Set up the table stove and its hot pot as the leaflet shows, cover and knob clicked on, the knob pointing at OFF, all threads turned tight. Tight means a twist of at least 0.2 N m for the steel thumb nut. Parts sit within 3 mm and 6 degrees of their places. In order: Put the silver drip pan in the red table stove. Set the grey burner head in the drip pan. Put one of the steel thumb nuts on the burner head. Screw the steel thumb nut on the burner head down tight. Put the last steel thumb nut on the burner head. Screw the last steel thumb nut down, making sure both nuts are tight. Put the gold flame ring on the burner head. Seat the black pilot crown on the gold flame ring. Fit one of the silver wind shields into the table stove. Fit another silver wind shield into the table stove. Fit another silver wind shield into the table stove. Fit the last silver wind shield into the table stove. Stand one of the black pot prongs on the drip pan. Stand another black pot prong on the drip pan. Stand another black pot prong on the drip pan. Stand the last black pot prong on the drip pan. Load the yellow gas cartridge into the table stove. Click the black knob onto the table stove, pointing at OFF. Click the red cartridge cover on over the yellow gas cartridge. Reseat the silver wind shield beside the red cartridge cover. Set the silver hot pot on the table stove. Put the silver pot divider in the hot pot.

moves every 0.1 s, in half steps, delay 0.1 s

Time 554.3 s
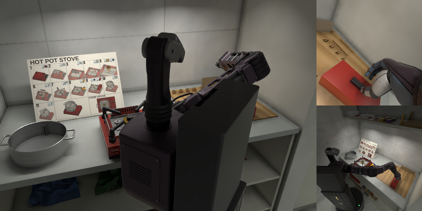C529 R603639535505600502592495539025t512520604i520558605m505558605r492534555l482533550e584580458

hold
R497500499500502500500
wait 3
R496508500
R496518500
R497528499
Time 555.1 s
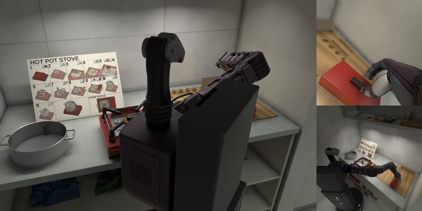C529 R603640535505600502592495538025t512520604i520558605m505558605r492534555l482533550e584581458

R497534499501502497500
R497528499
R497518499
R497508499
hold
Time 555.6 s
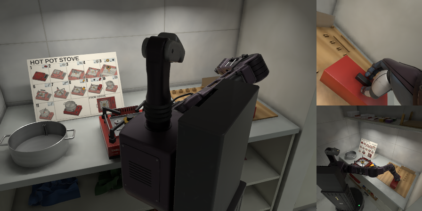C529 R603647535506600503593494537025t512520604i520558605m505558605r492534555l482533550e584583460

hold
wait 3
Rt500506500i500495500m500495500
hold
Ri500495500m500494500
R498500501t500505500i500495500m500494500
